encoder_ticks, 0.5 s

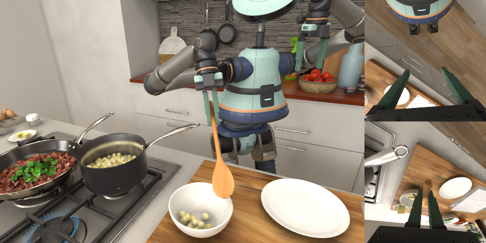R joints 80 78 -47 111 -96 102 -130, 432 -403 219, 43 -5 -90, 33 94 11, 12. L joints 120 7 -71 79 -62 115 -96, 347 -3 325, 0 0 -100, 0 100 0, 80. Torso joints 379. Camera 998 -657 501, -88 25 -41, 29 96 -5
2960,2931,1514,3311,954,3206,570,12,3415,2123,1237,2944,1343,3357,951,80,379

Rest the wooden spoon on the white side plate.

2917,2807,1435,3461,739,3174,631,0,3415,2124,1237,2945,1343,3357,951,80,379
